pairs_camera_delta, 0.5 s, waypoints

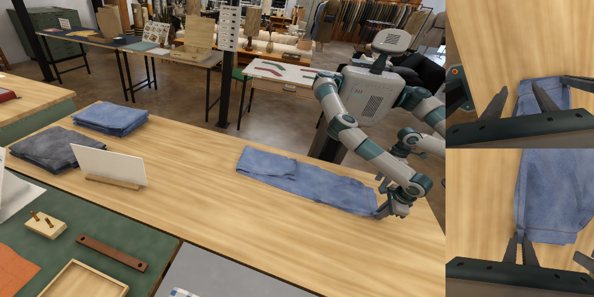R 708 304 981, -1 66 75, 35 -70 62, 12. L 788 171 1076, -12 86 50, -33 44 -84, 66. Base. Camera 1617, 8 -79 -61

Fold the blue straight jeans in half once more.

R: position x=-1 y=+3 z=+1 rotation rx=+2.1 ry=+0.7 rz=-0.7 grip=-4 | L: position x=-18 y=+12 z=-3 rotation rx=+2.2 ry=+0.6 rz=-0.5 | base forward=+0 left=+0 turn_left=+0.0
